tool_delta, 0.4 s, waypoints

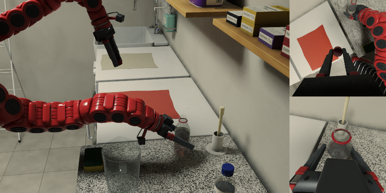R 149 630 888, 77 61 19, 24 -1 -97, 80. L -106 392 1061, 34 94 -5, -26 4 -97, 30. Camera 688, 0 46 89, 100 0 0

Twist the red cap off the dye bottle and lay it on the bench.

R520503404506500496500 L496559565500502506470
